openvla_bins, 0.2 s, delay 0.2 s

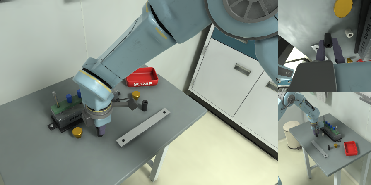R -111 109 565, -9 71 69, -54 -62 57, 18. Camera 527, 8 -72 -69

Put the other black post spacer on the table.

128 129 129 128 128 128 0
